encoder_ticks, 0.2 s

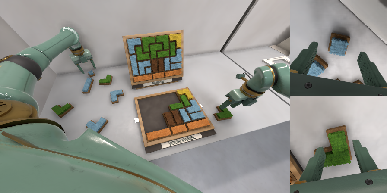R joints 92 39 -94 81 -124 97 -22, 567 -248 45, 0 0 -100, 57 -82 0, 50. L joints 65 67 -51 55 110 -107 83, 475 627 45, 0 0 -100, 91 -41 0, 72. Torso joints 288. Base. Head 26 54. Camera 152 32 485, 52 25 -81, 43 -90 0
3093,2494,981,2966,638,3149,1799,50,2785,2806,1470,2670,3295,831,2997,72,288,0,0,2048,2341,2667

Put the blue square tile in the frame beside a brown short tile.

3093,2494,981,2966,638,3149,1799,50,2776,2801,1470,2663,3288,845,2988,56,288,0,0,2048,2340,2667
